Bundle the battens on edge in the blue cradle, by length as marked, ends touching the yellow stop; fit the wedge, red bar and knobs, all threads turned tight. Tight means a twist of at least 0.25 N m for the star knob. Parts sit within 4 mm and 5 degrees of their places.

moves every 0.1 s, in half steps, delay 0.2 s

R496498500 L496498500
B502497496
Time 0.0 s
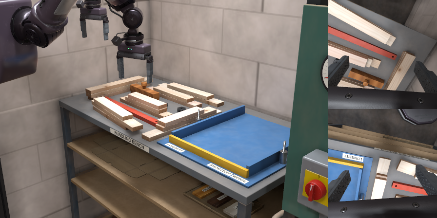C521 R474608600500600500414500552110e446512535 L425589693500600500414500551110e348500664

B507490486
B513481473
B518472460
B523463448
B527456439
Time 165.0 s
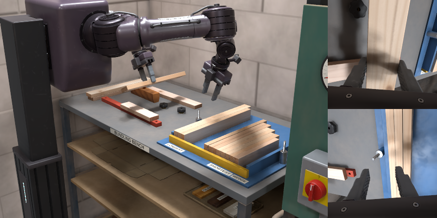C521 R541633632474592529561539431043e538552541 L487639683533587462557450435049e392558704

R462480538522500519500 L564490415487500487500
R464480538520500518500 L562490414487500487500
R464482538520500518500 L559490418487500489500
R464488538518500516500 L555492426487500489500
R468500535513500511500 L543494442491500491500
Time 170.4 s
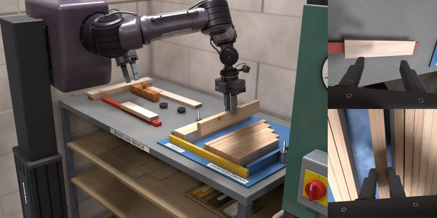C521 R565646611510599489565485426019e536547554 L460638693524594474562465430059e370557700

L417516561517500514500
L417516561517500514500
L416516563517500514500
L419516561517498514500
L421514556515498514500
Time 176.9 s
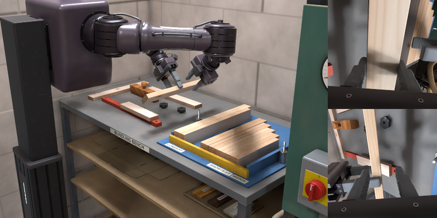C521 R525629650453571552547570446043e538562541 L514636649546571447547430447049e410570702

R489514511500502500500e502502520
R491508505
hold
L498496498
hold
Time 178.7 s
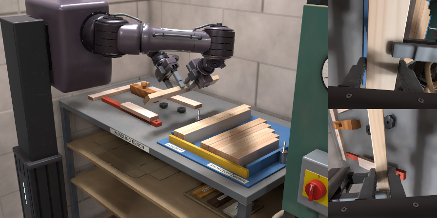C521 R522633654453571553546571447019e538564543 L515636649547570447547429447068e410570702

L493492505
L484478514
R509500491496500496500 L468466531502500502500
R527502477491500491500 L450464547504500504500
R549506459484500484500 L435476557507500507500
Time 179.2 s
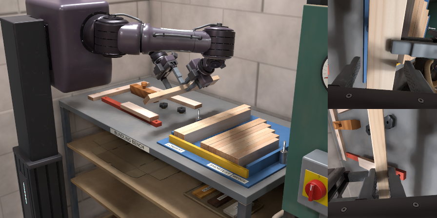C521 R523633653454572552547569446019e538563543 L511631653547571448547430447072e405568703

R571516442474500477500 L425498562513500510500
R586522433469500474500 L418514563515500514487
R590528430467500474500 L418520563516500516500
R590532432469500472500 L418520563517502514500e460480500
R586536433471500473500 L418520565517500514500
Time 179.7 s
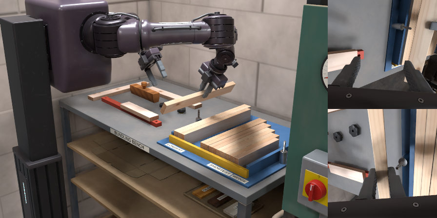C521 R543638638471590532559544432019e538554546 L491631670539581456554441440072e389563704

R571532444474500477500 L416518563517500514500
R551524457482500484500 L416518563517500514500
R531514473489500491500 L418518565517500514500
L418518565517500514500
L418518563517500514500
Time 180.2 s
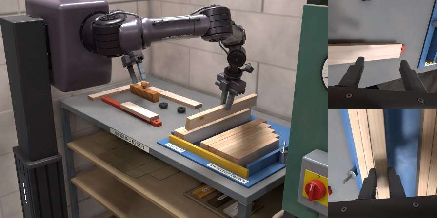C521 R561646625488598513565518426019e537551552 L468637689528591470560459432059e375559702

L416518563516500516500
L416516563516500516500
L418516563517500514500
L418518563517500514500
L418516565517500514500
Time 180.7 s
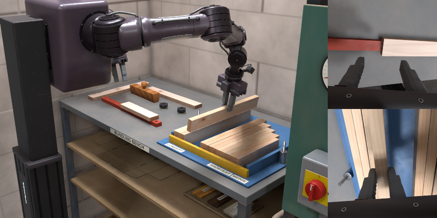C521 R561646625488598513565517426019e537552553 L445642707515598484565478427059e365559698

L420514564515498514500
L425514558515498514500
L436512547513500511500
L454508535511500507500
L472502519508500505500
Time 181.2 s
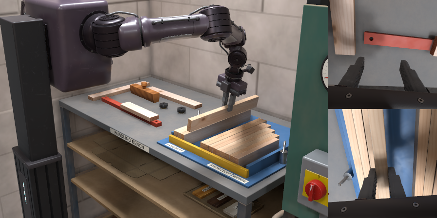C521 R560646625488598513565517426019e537552553 L424647724502600497567496426059e358559694

L489500505
hold
hold
hold
hold
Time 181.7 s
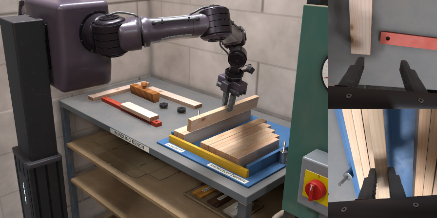C521 R561646625488598513565517426019e537552553 L420647727500600500567500425059e357559693

hold
R498496496 L501496494
hold
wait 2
L506500515
R498500496 L516504534
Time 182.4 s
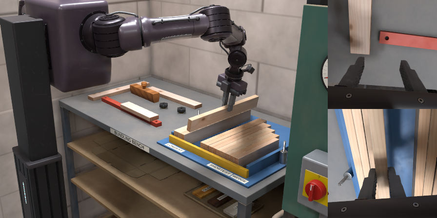C521 R561646625488598513565518426019e537552553 L420647726500600500567500425059e357559693

R500514496502500500500 L526508553
R501532494506500503500 L535510568e567502532
R501546492507500507500 L538510577e579502531
R501554492507500507500 L539508579e587502530
R499546494506500505500 L538518575
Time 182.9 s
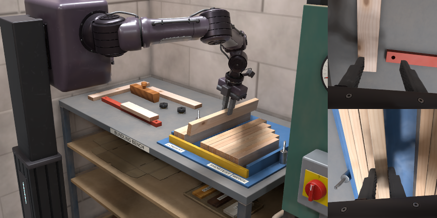C521 R561653625486598516564521427019e537555552 L428650743500600500567499425059e371559700

R496530496504500502500 L532528570
R491514495 L519550544
R483506492 L508566517
R481500492 L500568502
R483500490500500500510e500496502 L496558498
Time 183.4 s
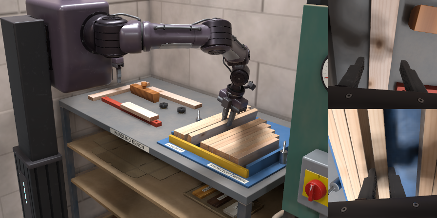C521 R559661624484597519564525427019e538561550 L435662758500600499567500425059e392564704

R483504488500500502504 L497542494
R485504486 L497528494
L497512494
hold
hold
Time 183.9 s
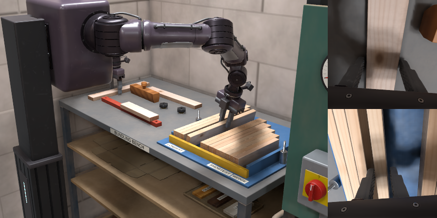C521 R558662623484597519564525428023e538560548 L435673758500600500567500425059e396569704

L500500498500500500460
L500500498500500500460
L500498496500500500460
hold
R498498496 L499496494500500500460
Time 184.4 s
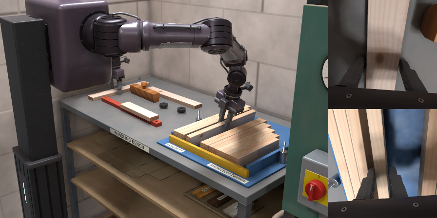C521 R557662623483597519564525427023e538560549 L435673759500600500567500425050e396570704

L498496496500500500490
L498492496500500500490
R500492498 L498472496500500500490
R502486498 L498448496
R502480496 L498420498
R502478496500500500520 L501400494
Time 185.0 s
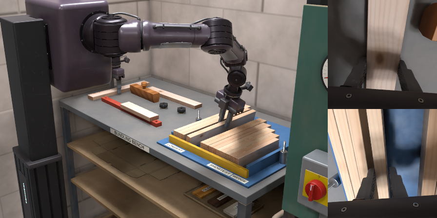C521 R558661623483597519564525427023e538559549 L435669758500600500567500425049e394567704

R500472496 L508394483498500498500
R500466496 L520402466496500496500
R498462498 L541436440491500493500e494462499
R496458500 L558470416487500490500e498474502
R490458503504500502500 L565486405485500488500e500494500
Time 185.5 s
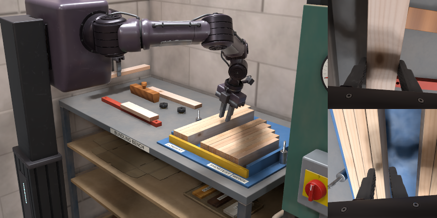C521 R558653623484597519564525427034e538555547 L439644754503600498567496426049e386556704

R483458510508500505500 L565492403485500488500
R474462517509500509500 L565494405485500486500
R470466521509500509500 L565494405485500486500
R467470524511500509500 L565492403485500486500
R465476524513500511500 L565490403485502486500
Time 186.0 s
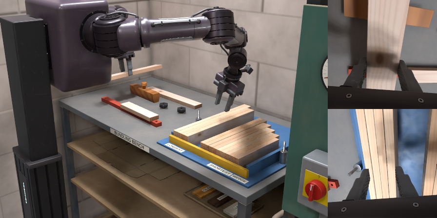C521 R554643626479595524563532429043e538552544 L457642728514598485565479427049e384557704

R463478524515500512500 L565490405485502486500
R463478526515500512500 L567490405485500486500
R463478526513500511500 L565492403485500486500
R463478526513500511500 L565492405485500486500
R463476528515500512500 L565490407485500486500
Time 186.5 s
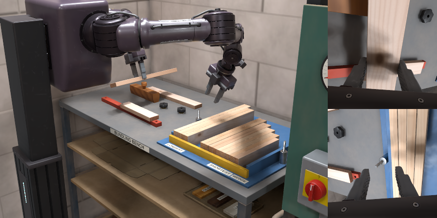C521 R544636634469588535558547434043e538554541 L476640702526592471561462431049e388560704

R461476526515500512500 L565490405485500486500
R463476526515500512500 L563490404485500486500e540512502
R463478526513500511500 L563490406485502486500
R465480526513500511500 L565488407485502486500
R465482526513500511500 L563490406485500486500
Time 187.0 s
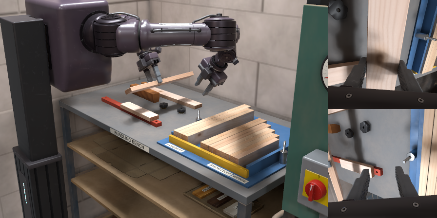C521 R534630642460579546552561441043e539558539 L495638677536583459555445438049e397564704

R467494524509500509500e501510512 L560490410487500487500
R471502523508500505500 L555490418487500489500
R476508519 L543492436489500491500
R480514518502500502500 L529496455493500493500
R482514514 L513496477
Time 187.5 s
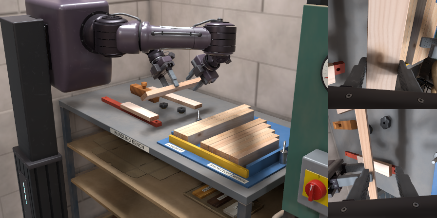C521 R526628649454572553547570446043e538561540 L512636653545573448548431446049e408571702

R485514510 L501496494
R489510509
R493508505
hold
R498500498
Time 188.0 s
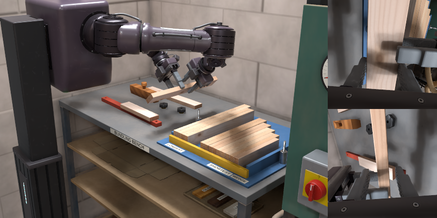C521 R522632653453571553547571447043e538563543 L515636649547571447547429447049e410572702

hold
hold
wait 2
L496498502
hold
hold
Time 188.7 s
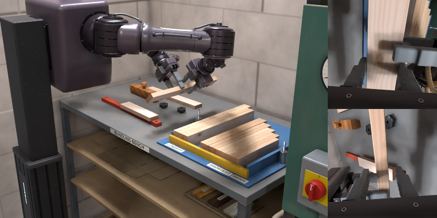C521 R522632653453571553547571447043e538563543 L515636649546571447547429447049e410572702

L498498498
hold
R498498498500500500472
hold
hold
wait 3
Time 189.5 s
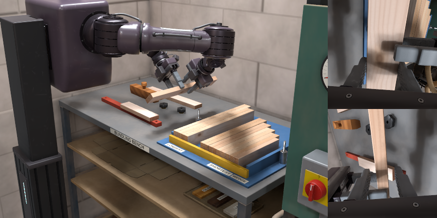C521 R522632653453571553547570447026e538563543 L515636649546571447547429447049e410572702

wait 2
R498498498502500500494 L498498498500500498523
hold
L498498498500500500500
R498498500500500500500
R498498500
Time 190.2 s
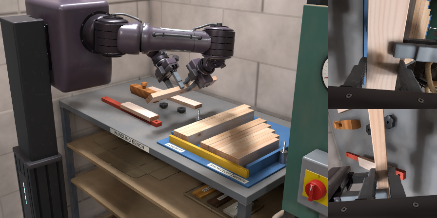C521 R522632653453571553547571447019e538564543 L515636649547571447546429447052e410572702

hold
L496496502
L487484511
R500498496500500498500 L477470524502498500500
R511500493495498493500 L473464541504488502500
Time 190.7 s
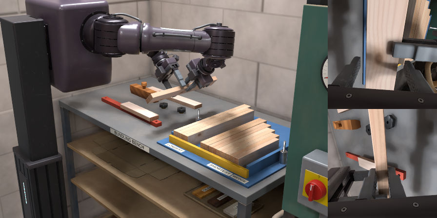C521 R522633654453571553547571447019e538563543 L514635649547571447547429447072e408571702

R525504489487494489500 L473470557507476507500
R542506485480492482500 L481490562511466511500
R557510478473490475500 L492510557512458515487
R567512475469488470500 L498518554510454517500e508488501
R569510474471488469500 L498518554510454519500e518490500
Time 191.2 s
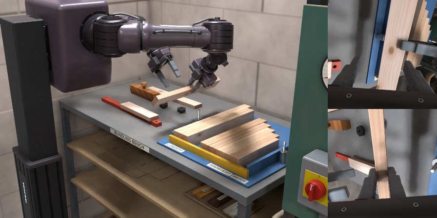C521 R529634651460581542557558442019e537556552 L508630663552577462562436454072e399567704

R567506473473488469500 L494518554510454519500e522496498
R561504475475490471500 L492518551508454519500e524496499
R546502481480492478500 L492516551506454519500
R530502487488494485500 L492516551504456521500
R515500492 L490518551502454522500
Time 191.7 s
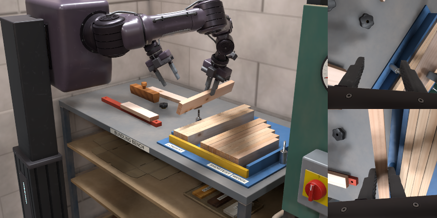C521 R548637645482597515575524438019e532547568 L507635679547588491586452483059e404565704

R503500494498500498500 L490518549500454522500
L491516547498454520500
L491514547496454520500
L489514547496456520500
L489516545494456519500e550490485
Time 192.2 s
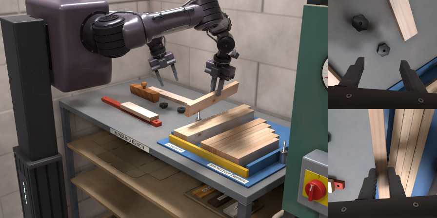C521 R551637644487599511577517439019e531546569 L505640694528596507592471524059e414565702

L489518543492454519500e550480483
L491514543490454517500e552476482
L491514541488456515500e555474480
L492510537489460513500e553478478
L493508529491470509500e545488479
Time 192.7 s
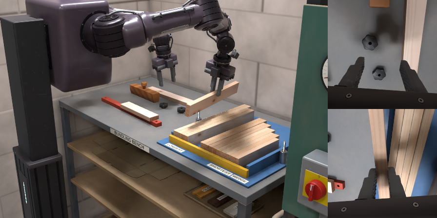C521 R551638644487599511577517439019e531546569 L502645707507600506576490564059e426559698

L494506519493480507500e538498480
L495502508498490504500e526498487
L498498500
hold
L496500496500500500500
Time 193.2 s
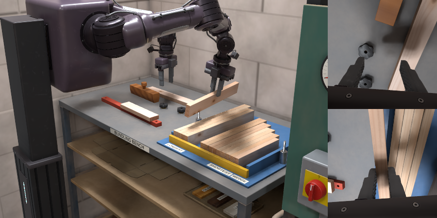C521 R551637644487598511577517439019e531546569 L502647713500600500561500579059e432557695

B500500499
B500500489
B500501471
B500501455
B500501449
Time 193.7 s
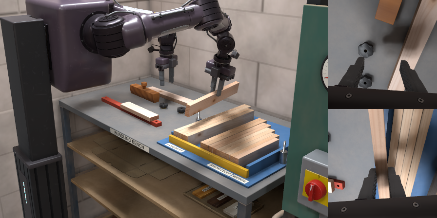C521 R552637641487599511576517437019e531546565 L505648712500600500563500578059e437557695

B500500454
B500500467
B500500486
hold
hold
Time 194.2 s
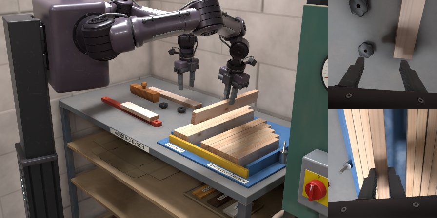C521 R562638618489598514565518426019e528546548 L526647695500600500575500567059e454557690

hold
hold
hold
hold
hold
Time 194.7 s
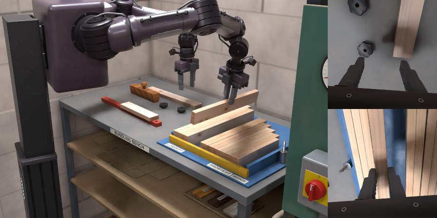C521 R561637619489599513565517426019e528546549 L525647696500600500574500567059e454557691

hold
hold
hold
hold
hold
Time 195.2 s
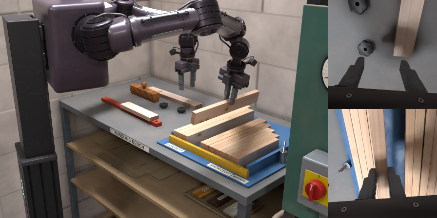C521 R561637619489598513565517426019e528546549 L525647696500600500574500567059e454557691

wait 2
R496514498502500500500 L490500515
R498534496504500502500 L484504534e502494498
R498552496504500504500 L478508556e500496502
R498562496506500505500 L474508574e498502502
R496568496506500505500 L469510583
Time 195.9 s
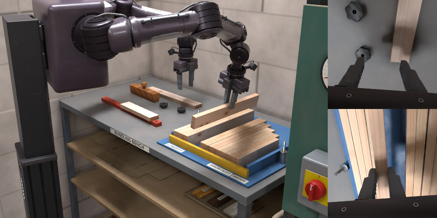C521 R561645619487598515564520426019e529550549 L522649703500600500574500567059e452556692

R499562494506500505500 L466510585
R496548496 L467518581
R496532496502500500500 L472526573
R491516495 L479548546
R485506492 L488564519
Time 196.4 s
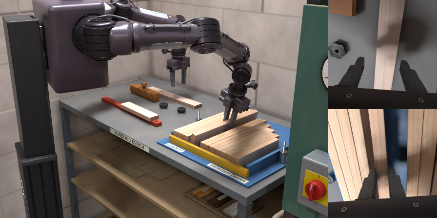C521 R561660619484597519564525427019e529560550 L514654727500600500574500567059e452560692

R483502490 L494568501
R483502490500500500510 L496558496
R483504488500500502504 L495544493
L493526493500500498460
L491508491500500498460
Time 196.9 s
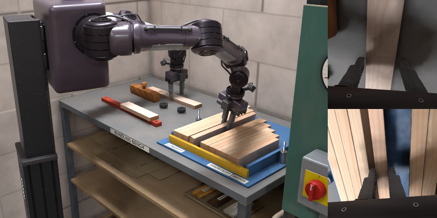C521 R560661618485597520564525427019e530560547 L514671731499600500574501567060e459574684

L489498491502500498460
L491496491502500500460
L492496495500500500490
L494496495500500500490
R500498498 L495494493500500500490
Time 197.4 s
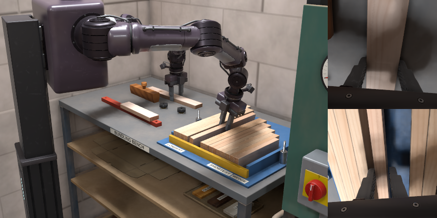C521 R558662617484597519564525427023e530561547 L513673730500600500575500567050e459576683

R500492496 L493476493
R502484496 L493452493
R500476498 L491426495
R498472498500500500520 L491408491
R498466496 L491398487502504500500
